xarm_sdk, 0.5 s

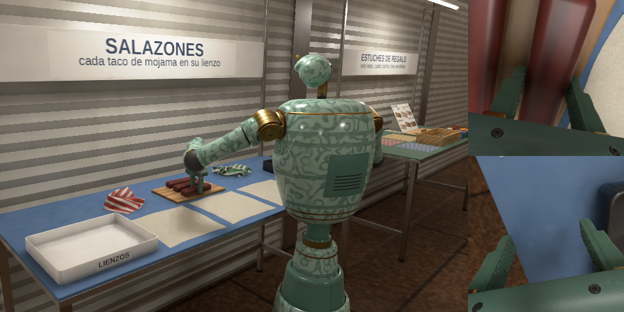R 374 -241 100, 0 0 -100, 92 39 -1, 72. L 445 404 36, 0 0 -100, -90 -44 0, 44. Base. Camera -1288 900 643, 90 -36 -24, -36 -93 2
right.set_servo_cartesian([373.6, -240.7, 100.4, -179.7, 0.1, 112.8])
right.set_gripper_position(557)
left.set_servo_cartesian([445.2, 404.1, 35.8, -179.8, 0.2, -64.0])
left.set_gripper_position(341)
base.move(0.0, 0.0, 0.0)

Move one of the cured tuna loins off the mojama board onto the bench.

right.set_servo_cartesian([373.7, -240.6, 100.4, -179.7, 0.1, 112.8])
left.set_servo_cartesian([440.8, 393.1, 77.8, -179.7, 0.2, -64.0])
left.set_gripper_position(315)
